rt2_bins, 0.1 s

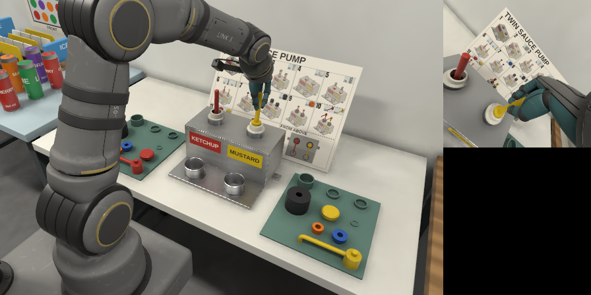R 550 -52 203, 0 0 -100, 100 0 0, 3, tips 13 30 104, 20 45 105, 4 46 105. Base. Camera -136 -322 616, 70 38 -60, 49 -87 2

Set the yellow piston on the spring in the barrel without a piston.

0 128 128 126 128 128 128 255 128 128 128 128 128 128 128 128 128 128 128 128
